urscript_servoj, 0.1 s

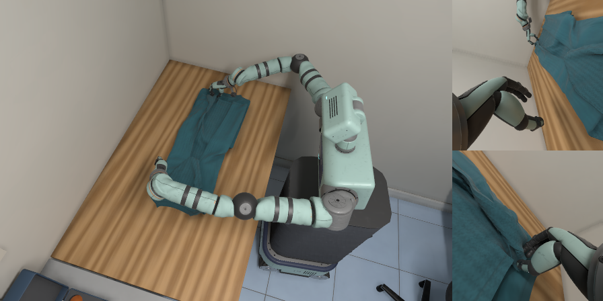R joints 58 83 -54 92 69 -51 60, 614 -444 854, 11 -6 -99, 98 -14 12, 15, tips 13 27 104, 17 54 105, 3 54 105. L joints 95 29 -36 21 127 -82 -74, 757 124 982, 46 -19 -86, 2 98 -21, 44, tips 13 -11 105, 18 -67 105, 3 -68 106. Torso joints 177. Base. Camera 449 698 2061, 4 -55 -83, -99 -15 5
servoj([1.0042, 1.4522, -0.9492, 1.5971, 1.2111, -0.8923, 1.0515]) # right
rq_move(208) # right
set_thumb([0.013, 0.027, 0.104]) # right
set_index([0.017, 0.054, 0.105]) # right
set_middle([0.003, 0.054, 0.105]) # right
servoj([1.6556, 0.5136, -0.6352, 0.3631, 2.2132, -1.4231, -1.2860]) # left
rq_move(116) # left
set_thumb([0.013, -0.011, 0.105]) # left
set_index([0.018, -0.067, 0.105]) # left
set_middle([0.003, -0.068, 0.106]) # left
set_torso([0.177])
set_base([0.000, 0.000, 0.0000])

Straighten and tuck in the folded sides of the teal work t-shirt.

servoj([1.0184, 1.4410, -0.9548, 1.5690, 1.2558, -0.9013, 1.0150]) # right
rq_move(166) # right
set_thumb([0.013, 0.016, 0.105]) # right
set_index([0.017, 0.059, 0.105]) # right
set_middle([0.003, 0.059, 0.105]) # right
servoj([1.6568, 0.5126, -0.6352, 0.3608, 2.2133, -1.4234, -1.2868]) # left
set_thumb([0.013, -0.011, 0.104]) # left
set_base([0.000, 0.000, 0.0004])
